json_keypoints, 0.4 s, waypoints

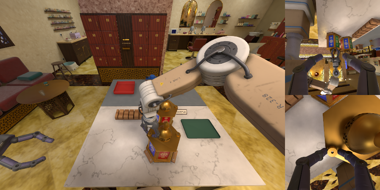R 373 -96 197, 1 -7 -100, -69 -72 4, 23, tips 0 -20 146, 0 20 146. L 304 328 320, 9 -82 -57, 99 11 0, 49, tips 0 33 146, 0 -32 147. Base. Camera 101 -10 701, 77 -12 -63, -15 -99 0
{"right": {"points": [371.4, -87.4, 316.2, 387.6, -80.3, 195.6, 357.7, -111.4, 197.5], "thumb": [0.0, -19.8, 146.1], "index": [0.0, 20.0, 146.3]}, "left": {"points": [292.6, 425.9, 388.1, 337.8, 331.8, 319.7, 269.5, 324.1, 319.7], "thumb": [0.0, 33.0, 146.1], "index": [0.0, -32.3, 146.8]}, "base": [0.0, 0.0, 0.000]}

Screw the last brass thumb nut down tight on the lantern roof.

{"right": {"points": [371.7, -87.8, 316.5, 381.3, -88.0, 196.3, 364.0, -105.1, 197.4], "thumb": [0.0, -8.4, 142.5], "index": [0.0, 4.4, 141.3]}, "left": {"points": [292.6, 425.9, 388.2, 338.2, 331.9, 319.7, 269.1, 324.1, 319.7], "thumb": [0.0, 33.4, 145.6], "index": [0.0, -33.4, 146.4]}}
